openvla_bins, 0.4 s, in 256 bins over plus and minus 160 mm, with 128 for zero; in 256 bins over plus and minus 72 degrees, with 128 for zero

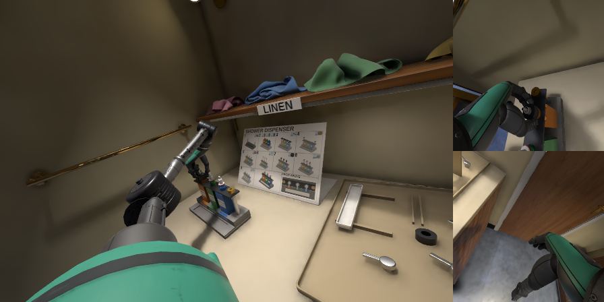R 451 268 -94, 27 92 27, 88 -35 33, 96, tips 15 -12 123, 21 106 124, 4 106 125, -13 107 122, -28 104 102. L -107 107 767, 29 92 26, 91 -17 -39, 27, tips 16 -25 124, 24 -67 125, 7 -68 125, -10 -40 63, -21 -40 57. Base. Head 67 9. Camera 438, -27 -92 -27

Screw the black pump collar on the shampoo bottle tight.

128 128 128 128 128 128 255 128 128 128 128 128 128 128 128 128 128 128 128 128 128 128 128 127 128 141 169 139 32 128 128 128 128 129 128 128 129 128 128 128 125 127 127 126 128 128 128 128 128
